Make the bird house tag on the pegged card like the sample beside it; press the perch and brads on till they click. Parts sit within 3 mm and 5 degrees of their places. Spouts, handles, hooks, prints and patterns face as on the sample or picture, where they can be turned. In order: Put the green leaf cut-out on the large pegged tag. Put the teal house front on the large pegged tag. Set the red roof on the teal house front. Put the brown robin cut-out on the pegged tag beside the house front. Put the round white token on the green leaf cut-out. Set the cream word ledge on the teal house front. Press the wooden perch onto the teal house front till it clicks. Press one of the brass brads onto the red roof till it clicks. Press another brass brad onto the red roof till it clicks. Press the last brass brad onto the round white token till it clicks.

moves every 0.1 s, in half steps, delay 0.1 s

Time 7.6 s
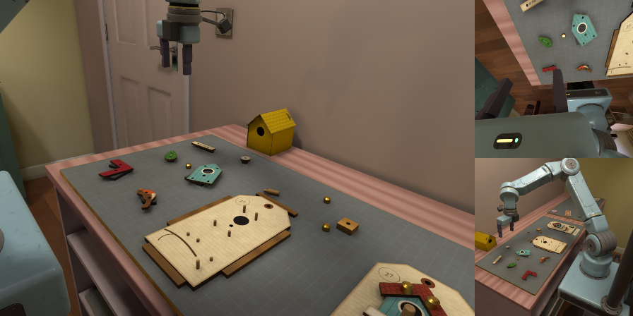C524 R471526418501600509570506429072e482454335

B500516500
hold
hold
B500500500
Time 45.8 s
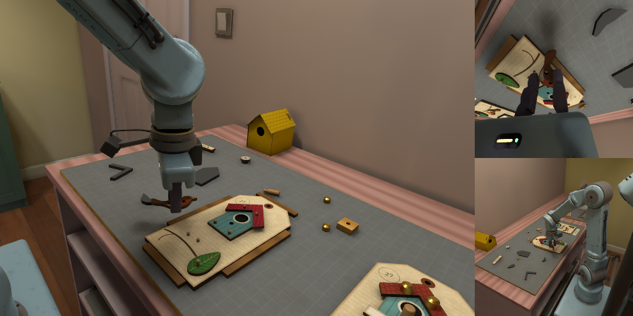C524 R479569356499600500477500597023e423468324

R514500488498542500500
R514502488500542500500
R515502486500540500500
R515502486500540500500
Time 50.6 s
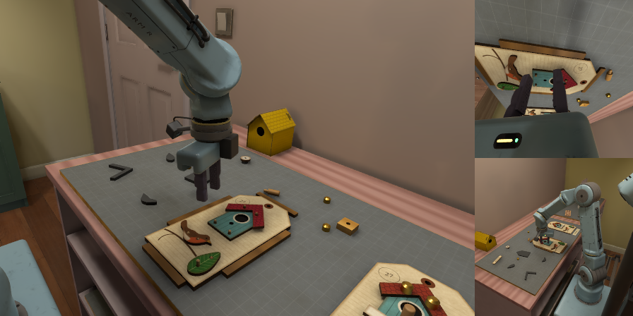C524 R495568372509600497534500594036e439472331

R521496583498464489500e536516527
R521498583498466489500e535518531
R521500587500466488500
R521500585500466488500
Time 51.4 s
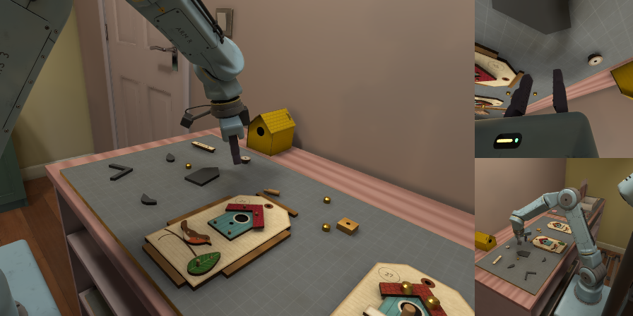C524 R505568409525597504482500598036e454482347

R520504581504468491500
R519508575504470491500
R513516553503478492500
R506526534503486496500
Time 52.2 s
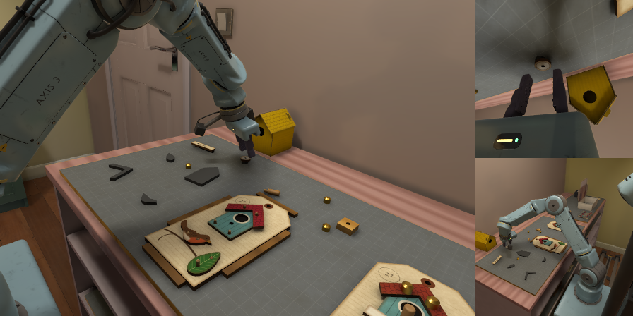C524 R509574429530594514455501590036e461490356

hold
hold
hold
R500506498
R500512498502500500500e509504496
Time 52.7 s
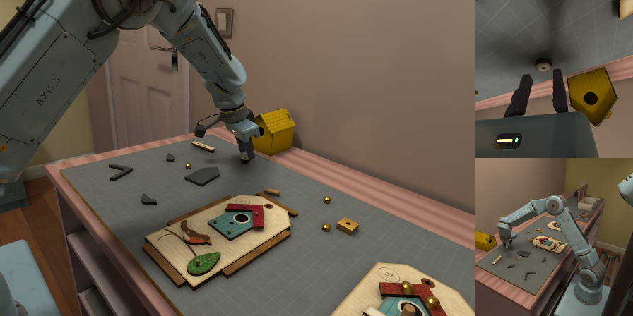C524 R510576429530594515456500590036e461490356

R500514498
R500512498
hold
R500502502
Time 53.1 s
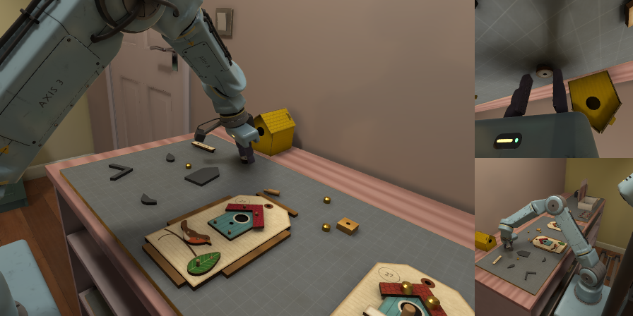C524 R510578428530594515456500590036e463491356

R500500500500500500464
hold
R500500500
hold
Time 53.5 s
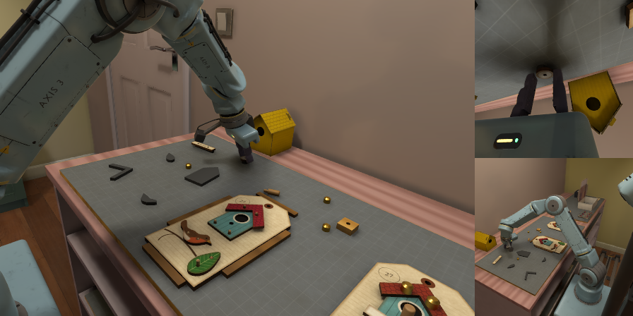C524 R510578428530594515456500590025e463491356

hold
hold
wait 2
R500488500
R499474496
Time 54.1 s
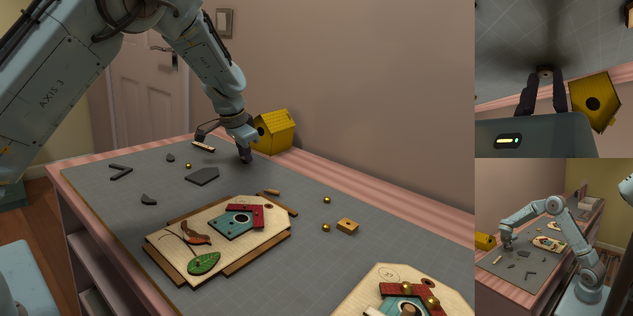C524 R510577428530594515456500590024e462491356

R496462479500498500500
R492458456500496500500
R487464426500492500500
R481480405500490500500
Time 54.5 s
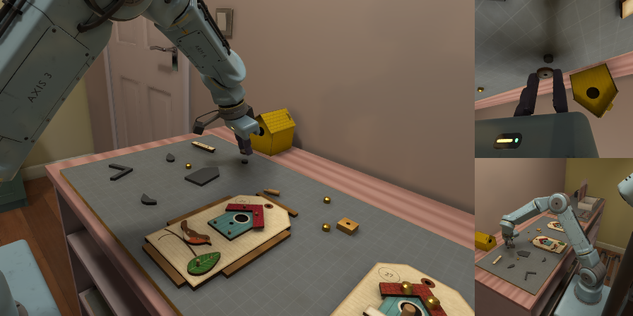C524 R508569422530594516454500589024e457484347

R479488394500490500500
R479490394500488502500
R479492394500488502500
R479492394500488500500
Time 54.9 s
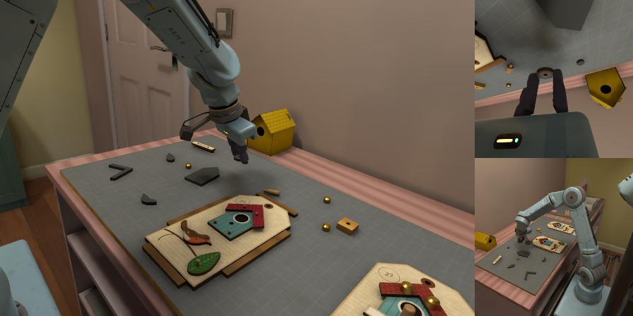C524 R504567399528594519446499584024e447475331

R478494396500488500500
R479496394498490500500
R480498399498490500500e432480471
R481498403500490500500e434484484
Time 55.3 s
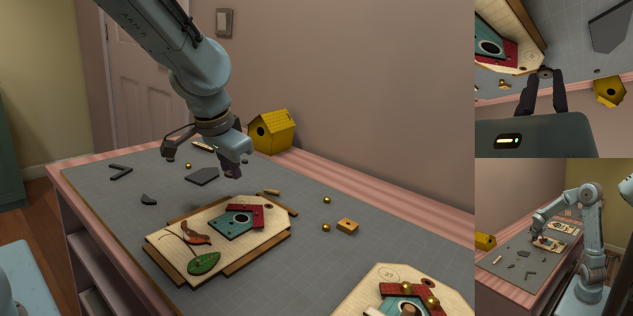C524 R498566373527594521439500579024e433470321

R481500403500488500500
R481502403500488500500
R481504405500490502500
R481506405498490502500
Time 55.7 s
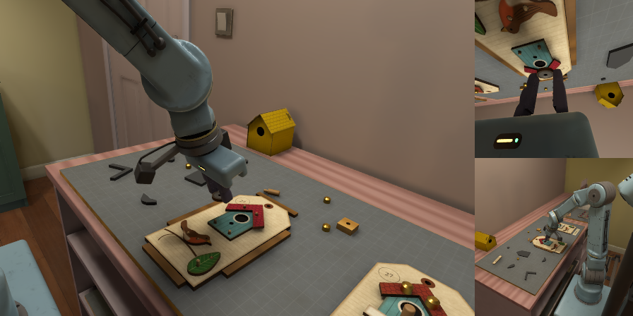C524 R495566355525594523433499574024e421468320

R480506409498488500500
R483506418500490500500
R487510439500492500500
R491518460
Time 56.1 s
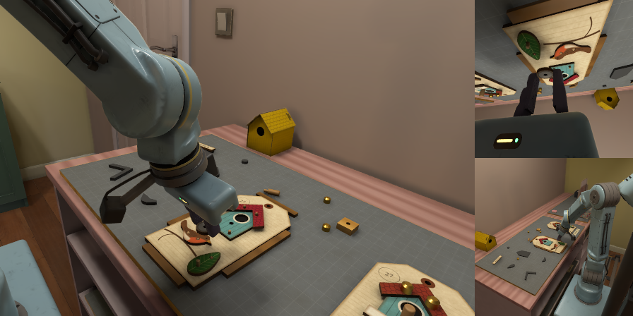C524 R491567336523594525428499570024e416467320

R495522481
R499524492498498500500
R500518498
R500510500
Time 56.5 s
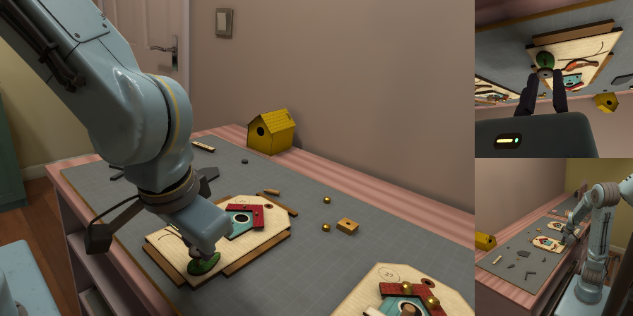C524 R490572332523594524427500568024e420468318

hold
hold
hold
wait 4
R500504502
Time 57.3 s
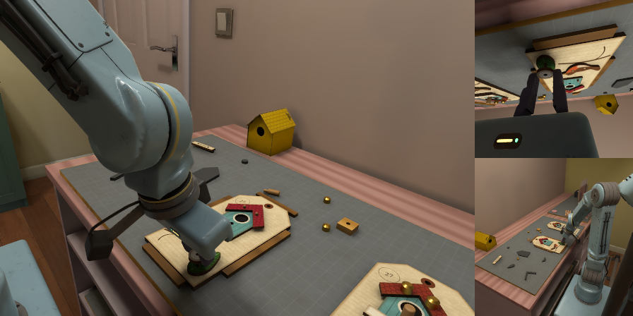C524 R490573332523594524427500568024e420468317

R500508502
R500510500
R500510500
R500510500
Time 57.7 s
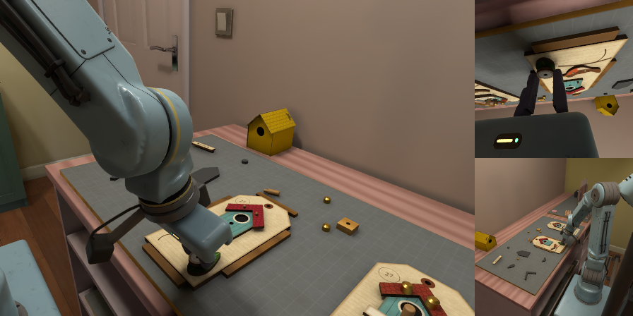C524 R490575332523594524427500568024e422468316

R500508500
R500508500
R500506500
hold
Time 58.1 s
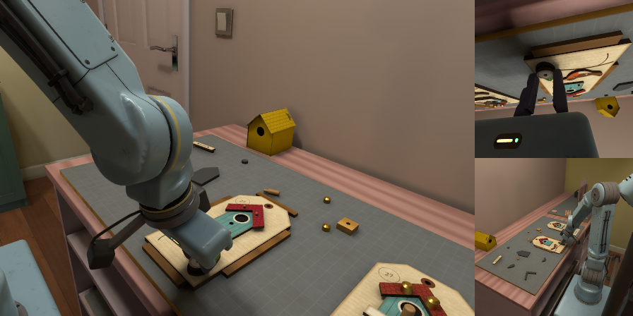C524 R490576332523594524427500568024e423468315

hold
R500500500500500502510
R500500500500500502507
hold
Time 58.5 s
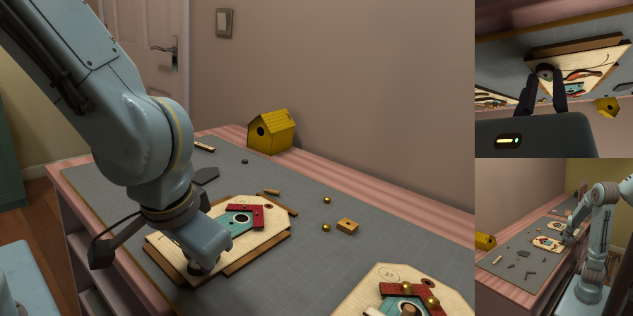C524 R490576332522595524427500568034e424468315

hold
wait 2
R498500502
R498498502
R498488502
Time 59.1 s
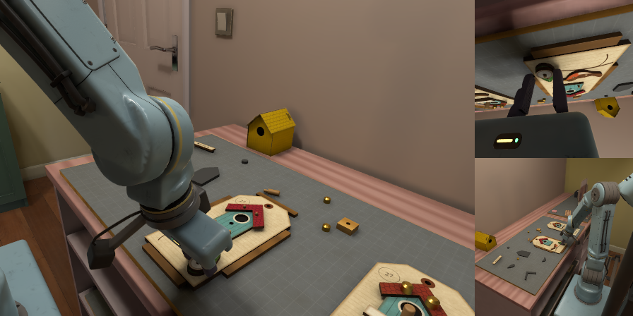C524 R490576332522595524427500568032e423468315

R499476504500498500494
R498470524500490500500
R495468548498478502500
R494478568495470503500
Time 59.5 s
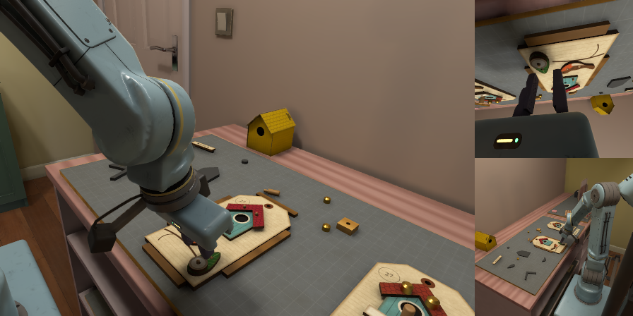C524 R489570338519595525421500562026e419467319

R491488580493466505500
R493494584493462505500
R491494584493462503500
R491496582495462503500
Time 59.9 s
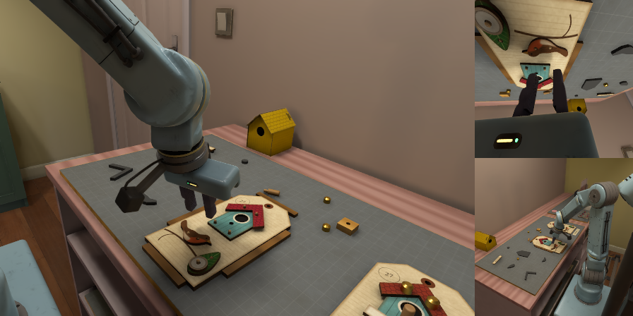C524 R487568358509597524406500535026e423468320

R491496584493462503500
R493496582493464503500
R491496582494464501500e557512500
R493498582494464501500e560516507
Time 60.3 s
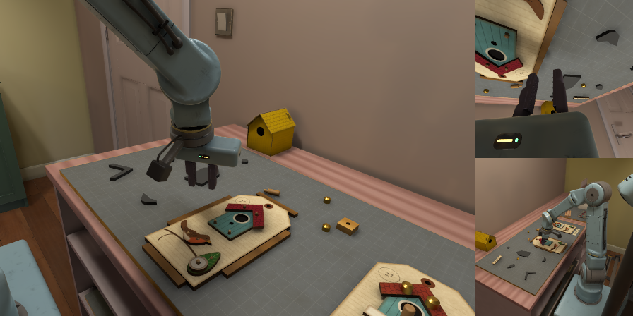C524 R485567373502598520401500511026e434470320

R493498582494464501500e562518517
R491500582494462501500
R493500582492462499500
R493502582492464499500
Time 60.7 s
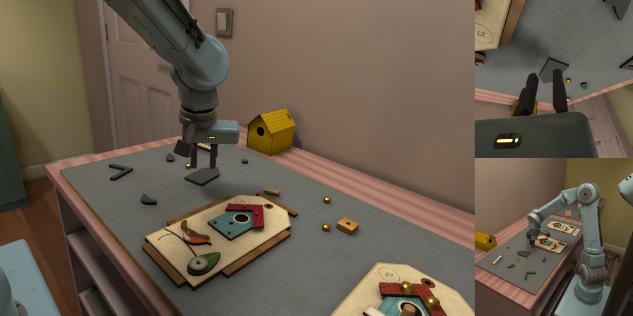C524 R484567391497599514402499483026e447475325

R491502580494464499500
R493502582494462497500
R493504580494464497500
R493506580492464497500
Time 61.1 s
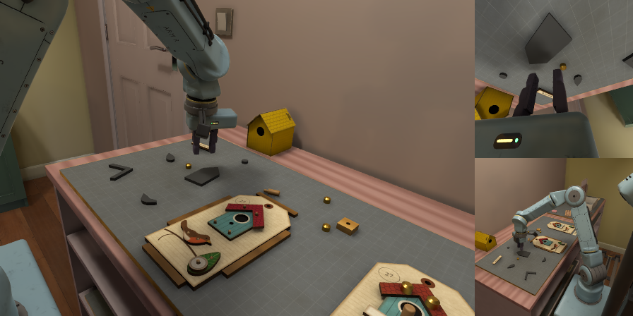C524 R482568411495600507412499453026e458481337

R495506580492464497500
R493506584495462495500
R493506580495462495500
R496506579495464495500
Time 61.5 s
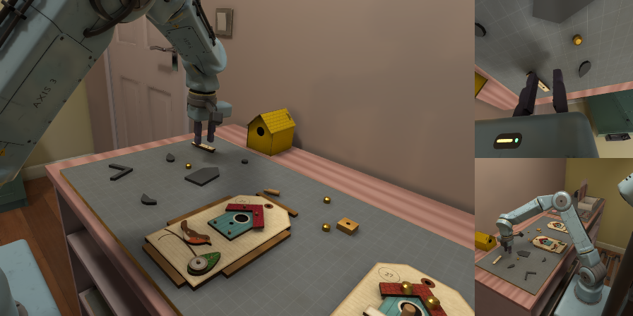C524 R481569427497600502426499433026e464490352

R496508575497468495500
R496514554499476496500
R498524534499484496500
R499528516500492498500
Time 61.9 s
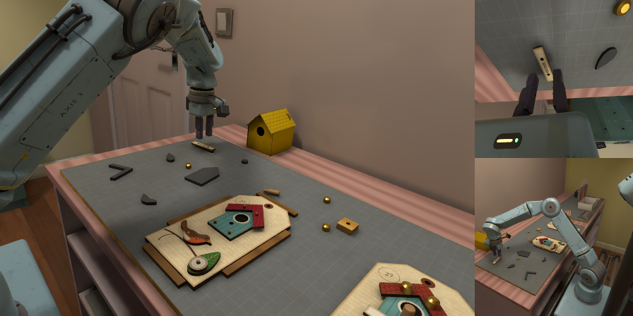C524 R480572439500600499440499420026e466497363

R499526506500496500500
R500514500
hold
hold
